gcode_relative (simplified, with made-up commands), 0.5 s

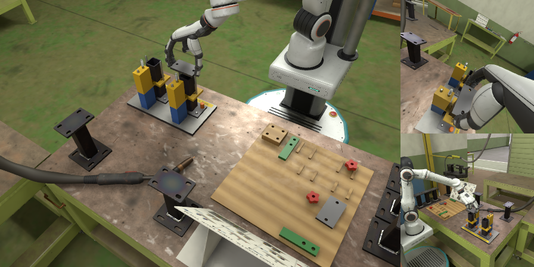R 520 -312 240, 17 -1 -99, 1 -100 1, 98, tips 23 8 177, 34 127 178, 9 127 178, -15 61 79, -31 60 72. Base. Camera 1274 324 981, -52 -40 -76, -57 82 -5

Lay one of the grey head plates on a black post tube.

G91 G1 X-1.9 Y0.9 Z-14.5 A-0.7 B-0.6 C-1.0 S82.8
